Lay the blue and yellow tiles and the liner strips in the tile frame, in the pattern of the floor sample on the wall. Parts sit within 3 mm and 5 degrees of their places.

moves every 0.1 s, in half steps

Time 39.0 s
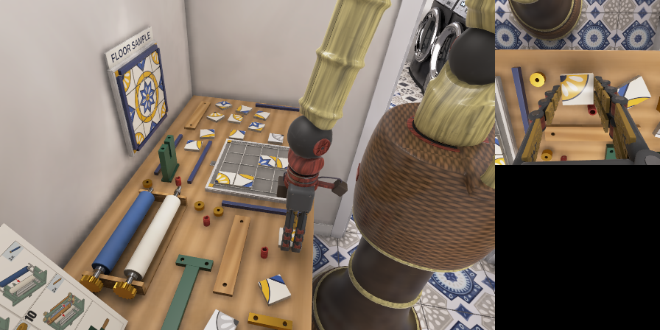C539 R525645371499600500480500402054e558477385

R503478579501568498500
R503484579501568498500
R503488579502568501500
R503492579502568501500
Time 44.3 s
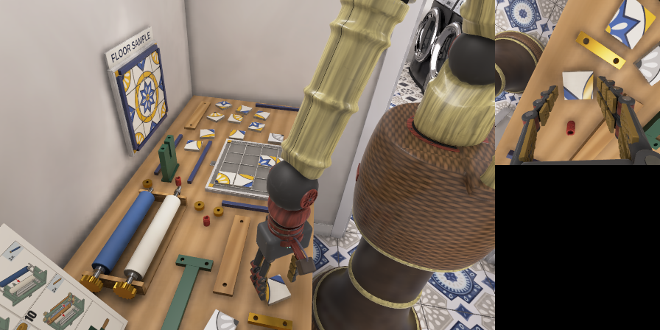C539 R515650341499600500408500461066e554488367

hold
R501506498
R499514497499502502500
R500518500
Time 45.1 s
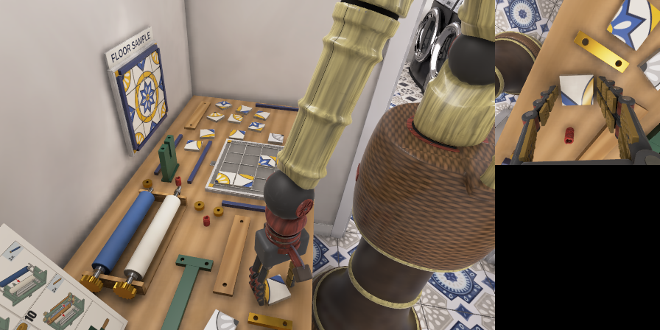C539 R514655340500600500408500461066e552491366

hold
hold
hold
hold
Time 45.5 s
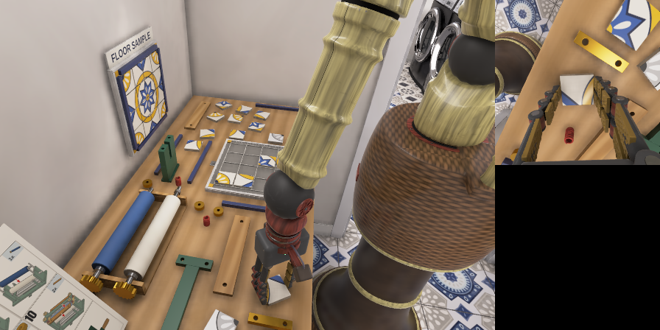C539 R514655340500600500408500461055e552491366

hold
hold
R502494501
R502486501
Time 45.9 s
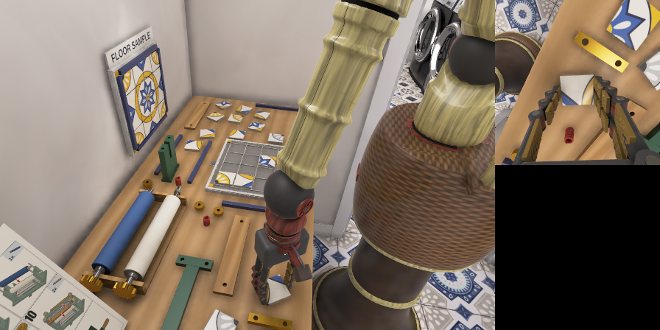C539 R514655340500600500408500461054e552491366

R503474504
R500458513500494500500
R498446528500484500500
R490444555500466500500
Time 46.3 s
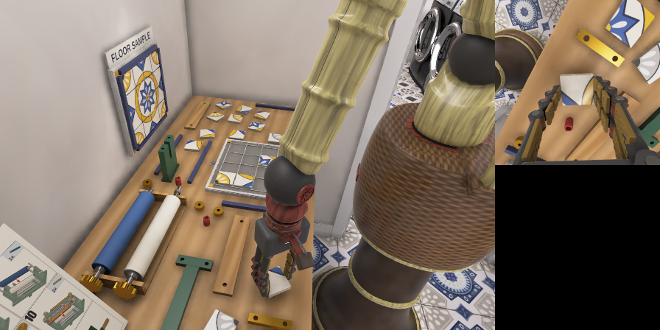C539 R514649342500600500409500458054e555485369

R485450584500448500500
R480460603500438500500
R477470611501434498500
R477480611503432499500
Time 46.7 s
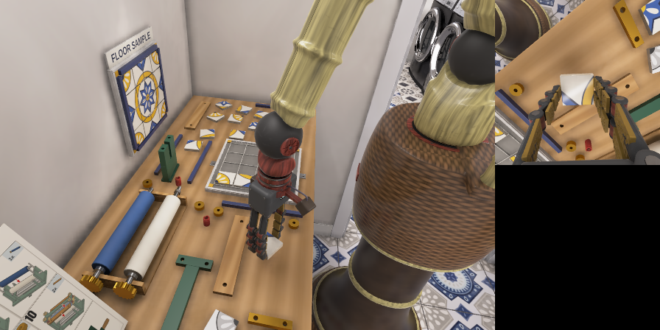C539 R510640360500600499431499428054e555478383

R477484611502430501500
R479488612502430501500
R478490613502430501500
R478494613502432501500
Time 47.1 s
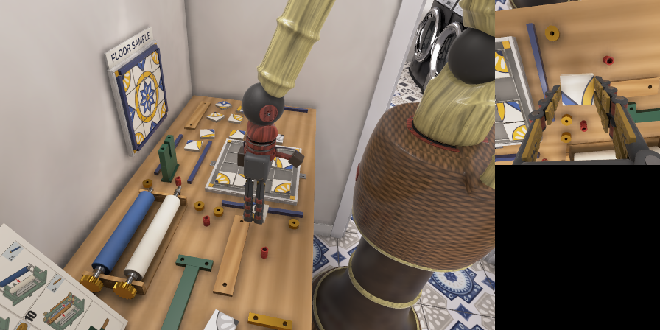C539 R504637386500600499481499402054e552475398

R478498613502432501500
R476500612502430501500
R476502612502430501500
R476504612502430501500
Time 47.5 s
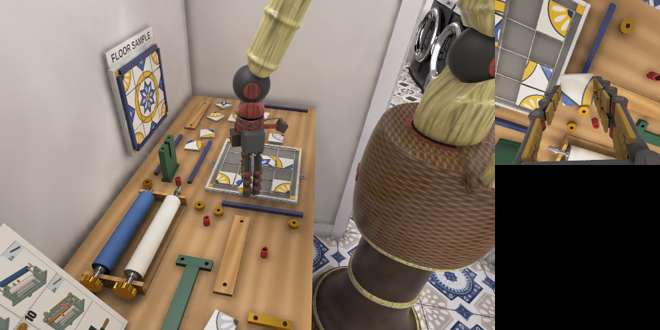C539 R499637407500600499525499403054e549477412

R478504613502430501500
R478506613502430501500
R478510613502432501500
R476514612502432501500
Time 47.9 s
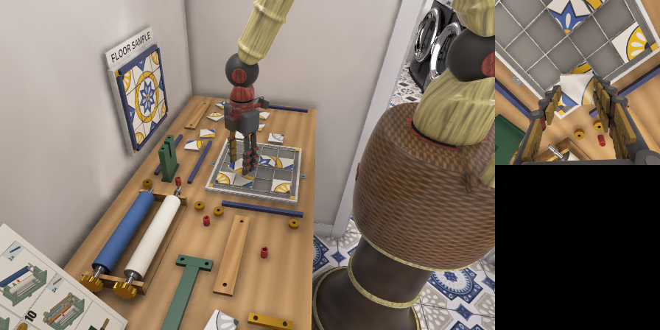C539 R494639430500600499569499427054e546480426

R477516611501432503500
R479520603501436503500
R483522589502444501500
R488522563504462502500
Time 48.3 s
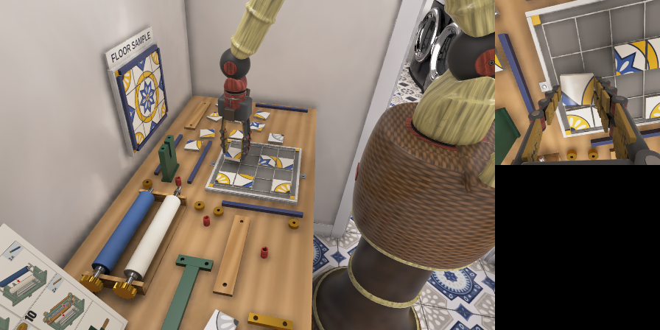C539 R489643453500600499594500467054e543487438

R494518537502478501500
R498510514502490501500
R500502504502496501500
hold
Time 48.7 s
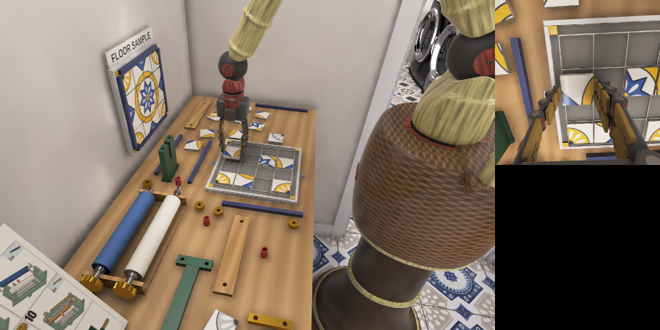C539 R487647460500600500598500481054e542489441

hold
R503502504
R506510507
R506514507
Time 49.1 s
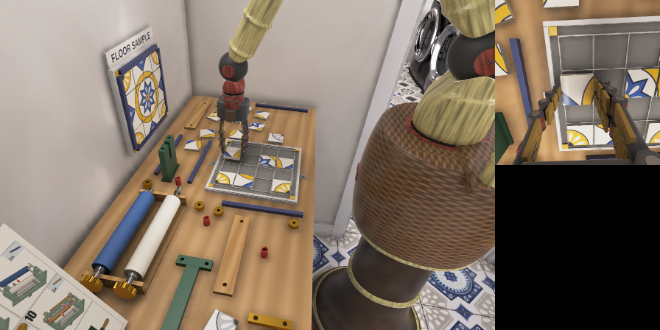C539 R488648460500600500598500481054e541490442

R505512504
R504510502
R504510502500500500510
R504506502500500500508
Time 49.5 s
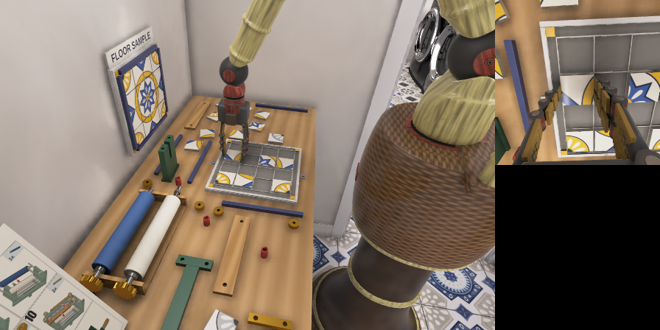C539 R488651461500600500598500481054e540493442

R504502502
hold
hold
hold
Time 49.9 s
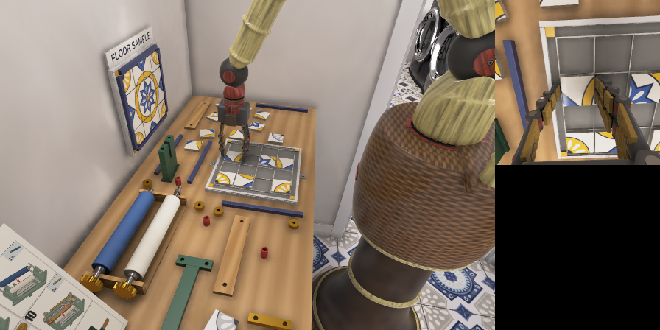C539 R488652461500600500598500481062e540493442

hold
hold
hold
R502488501
R500478504500500500503
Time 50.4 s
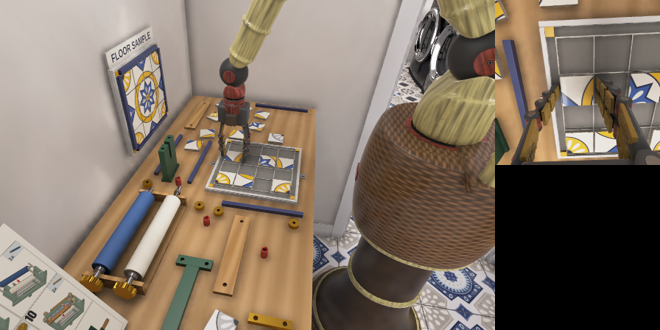C539 R488651461500600500598500481062e540493442

R497470521499502502500
R491470542499506502500
R481474573500512500500
R474482594500516500500
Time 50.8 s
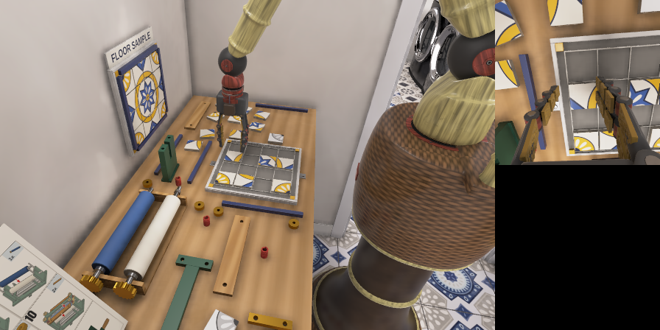C539 R486646469500600500597500477064e542491446

R471488605500518500500
R472492606500520500500
R472492608500520500500
R472494608502518501500
